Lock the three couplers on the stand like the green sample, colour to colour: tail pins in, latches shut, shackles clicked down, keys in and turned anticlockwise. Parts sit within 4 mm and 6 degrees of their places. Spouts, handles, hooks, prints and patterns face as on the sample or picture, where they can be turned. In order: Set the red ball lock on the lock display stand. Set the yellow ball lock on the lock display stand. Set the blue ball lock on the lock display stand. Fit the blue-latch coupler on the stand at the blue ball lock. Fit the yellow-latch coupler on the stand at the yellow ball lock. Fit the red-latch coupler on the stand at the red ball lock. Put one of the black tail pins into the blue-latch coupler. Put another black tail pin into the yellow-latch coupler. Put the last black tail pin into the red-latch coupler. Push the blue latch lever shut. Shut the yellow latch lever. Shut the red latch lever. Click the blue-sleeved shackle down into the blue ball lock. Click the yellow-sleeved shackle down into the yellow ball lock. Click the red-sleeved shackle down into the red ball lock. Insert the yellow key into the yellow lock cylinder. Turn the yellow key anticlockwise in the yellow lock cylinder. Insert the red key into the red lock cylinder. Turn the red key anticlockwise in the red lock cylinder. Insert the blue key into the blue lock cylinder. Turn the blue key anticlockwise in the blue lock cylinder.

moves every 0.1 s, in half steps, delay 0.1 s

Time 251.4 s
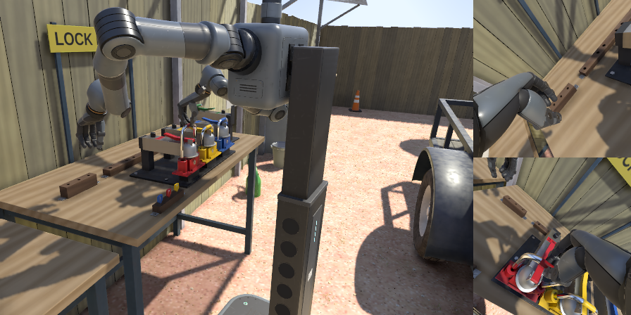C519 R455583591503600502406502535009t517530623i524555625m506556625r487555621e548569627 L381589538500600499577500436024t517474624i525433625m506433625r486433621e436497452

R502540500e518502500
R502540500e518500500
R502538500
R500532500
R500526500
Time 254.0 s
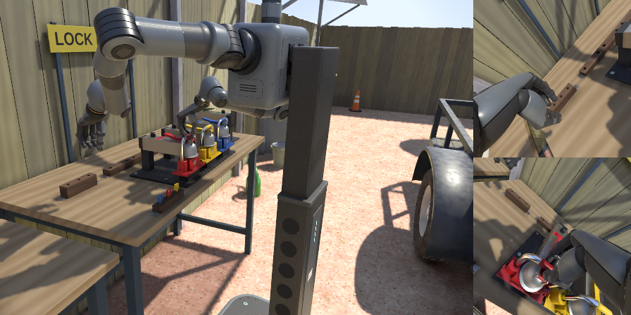C519 R455593591503600501406503534019t517525623i525560625m506561625r486559620e552569626 L381589538500600499577500436024t517474624i525433625m506433625r486433621e436497452

R500486500t500494500m500512500
R500470500t500499500m500506500
R500462500
R500460500r500501500
R500468500
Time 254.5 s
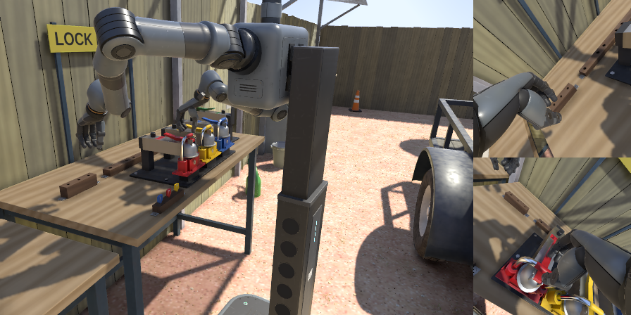C519 R455584591503600501406503534035t517521624i526572625m506572625r485572621e549569626 L381589538500600499577500436024t517474624i525433625m506433625r486433621e436498452

R502478500
R502488500
R500496500
hold
hold
hold
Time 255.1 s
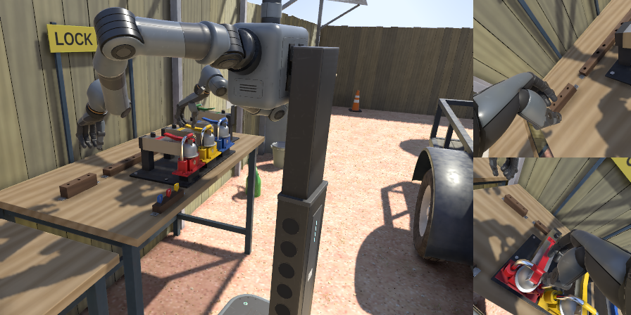C519 R455582591503600501406503534034t517521624i526572625m506572625r485572621e547569626 L381589538500600499577500436024t517474624i525433625m506433625r486433621e436498452

B498500508
B495500522
B491500539
R503498493 L503498493500500500500 B489499553
L504498491 B486499564
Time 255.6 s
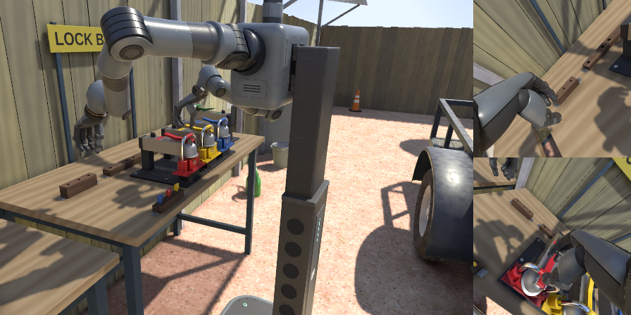C519 R452582579503600501403503523034t517521624i526572625m506572625r485572621e541569625 L385589517500600499584499445024t517474624i525433625m506433625r486433621e447497441

R501498496 B484499571
L502500498 B483499574
B484499574
B485499569
B486499561
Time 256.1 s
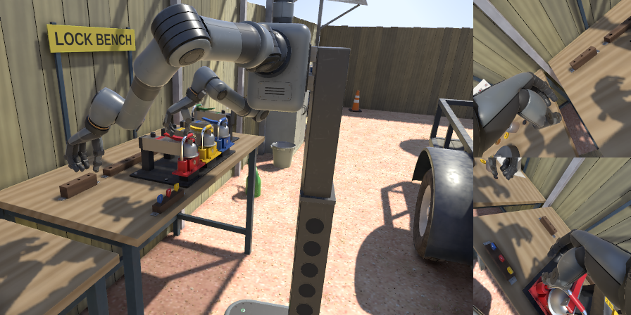C519 R451582554503600502400503499034t517521624i526572625m506572625r485572621e525569619 L401589477500600499594500467024t517474624i525433625m506433625r486433621e482497416

B489499549
L499500504 B492499535
B495500519
B496500508
R497502505 L495500507 B490500511
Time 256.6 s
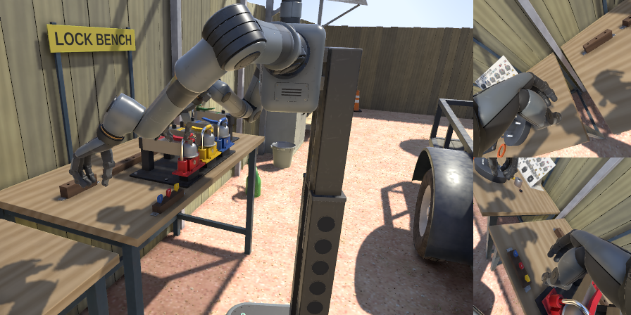C519 R453582541502600503401503487034t517521624i526572625m506572625r485572621e519569614 L412589459500600499598500478024t517474624i525433625m506433625r486433621e500497409

R499500504 B478499526
R508496498 L507496496 B466498545
B456497559
R517494492 B449496566
L510496498 B444496570
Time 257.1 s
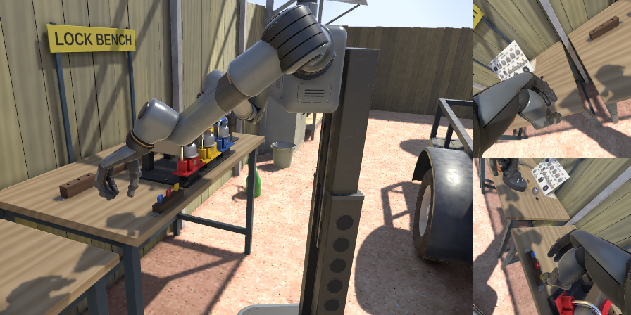C519 R475582521502600503405503468034t517521624i526572625m506572625r485572621e524569608 L451589433500600499600500498024t517473624i525433625m506433625r486433621e540497402

B443496570
B445496567
B450496563
B457497553
B466498539
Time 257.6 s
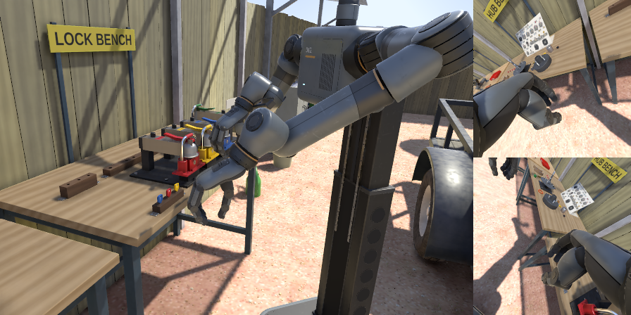C519 R504582506501600503415503448034t517521624i526572625m506572625r485572621e533569600 L500589415500600499598500520024t517473624i525433625m506433625r486433621e601497404

B477499525
L488502503 B490499511
R486504503 L486504503
Re493496504
hold
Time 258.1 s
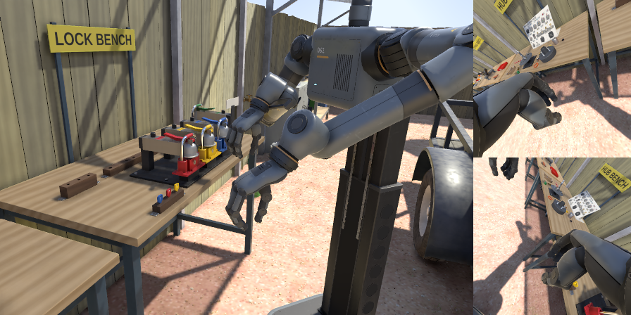C519 R510582504501600503417503444034t517521624i526572625m506572625r485572621e536569599 L510590413501600499597500524024t517473624i525433625m506433625r486433621e612498407

hold
hold
hold
hold
hold
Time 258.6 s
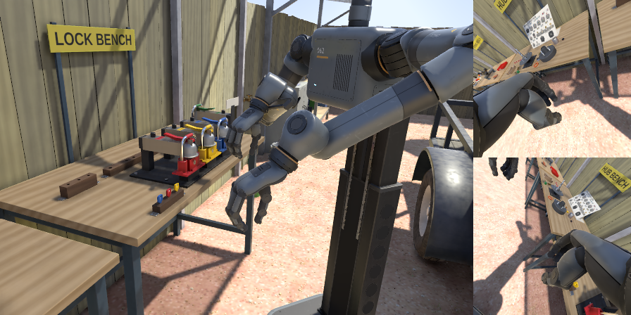C519 R511582504501600503417503444034t517521624i526572625m506572625r485572621e535569599 L511589413500600499597500524024t517473624i525433625m506433625r486433621e612498407

hold
R482508512500504500500
R463516527500508500500
R443526539502516502500
R427534547502524502500
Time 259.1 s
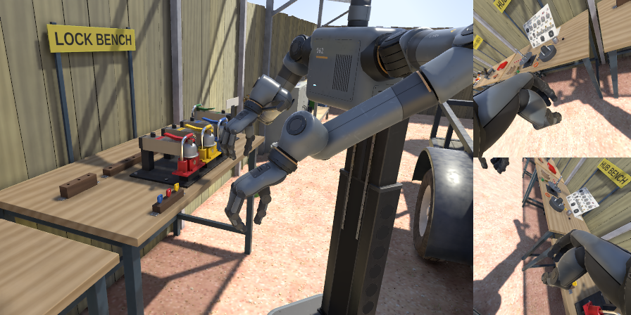C519 R503585509501600504414503449034t517521624i526572625m506572625r485572621e536568604 L511589412500600499597500525024t517473624i525433625m506433625r486433621e612498407

R415538552502534502500
R412540555504542501500
R414538554505548503500e498498500
R416536554505550503500
R416538554505550503500
